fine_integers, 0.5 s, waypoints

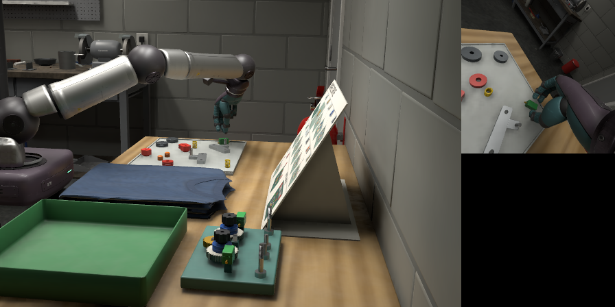R 510 500 64, 0 0 -100, -49 87 0, 25, tips 15 27 124, 24 67 126, 6 66 125, -10 40 66, -21 39 59. Base. Camera 735 -1261 412, -11 97 -24, 99 12 2
51023,50032,6422,-7970,30386,-67,2454,1511,2696,12437,2397,6664,12550,621,6636,12528,-957,4010,6552,-2108,3919,5928,0,0,0

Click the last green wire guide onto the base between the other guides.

51070,49635,6622,-7961,30380,-34,2519,1487,2699,12402,2394,6659,12552,625,6610,12551,-961,4015,6568,-2161,3933,5947,-5,1381,-2
